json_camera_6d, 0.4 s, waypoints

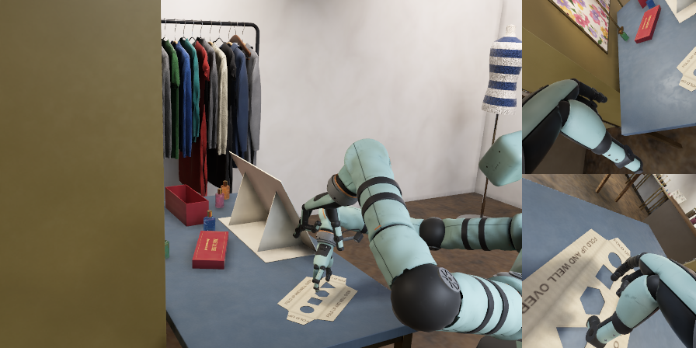R 171 310 1448, 0 96 28, -51 24 -83, 39, tips 13 4 96, 13 75 97, 5 37 62. L 113 131 1037, -4 96 26, 82 18 -54, 61, tips 13 11 103, 13 -89 104, 5 -37 62. Base. Camera 707, 3 -96 -27
{"right": {"position": [0.171, 0.310, 1.448], "rotation": [0.860, 0.142, -0.490, -0.510, 0.236, -0.827], "gripper": 0.039, "thumb": [0.013, 0.004, 0.096], "index": [0.013, 0.075, 0.097], "middle": [0.005, 0.037, 0.062]}, "left": {"position": [0.113, 0.131, 1.037], "rotation": [0.568, -0.199, 0.799, 0.823, 0.179, -0.540], "gripper": 0.061, "thumb": [0.013, 0.011, 0.103], "index": [0.013, -0.089, 0.104], "middle": [0.005, -0.037, 0.062]}, "base": [0.000, 0.000, 0.000]}

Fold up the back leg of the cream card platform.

{"right": {"position": [0.176, 0.306, 1.455], "rotation": [0.859, 0.141, -0.492, -0.512, 0.234, -0.827], "gripper": 0.047, "thumb": [0.013, -0.001, 0.104], "index": [0.013, 0.079, 0.104], "middle": [0.005, 0.037, 0.062]}, "left": {"position": [0.113, 0.131, 1.038], "rotation": [0.568, -0.201, 0.798, 0.822, 0.178, -0.541], "gripper": 0.061, "thumb": [0.013, 0.010, 0.103], "index": [0.013, -0.089, 0.104], "middle": [0.005, -0.037, 0.062]}, "base": [0.000, 0.000, 0.000]}
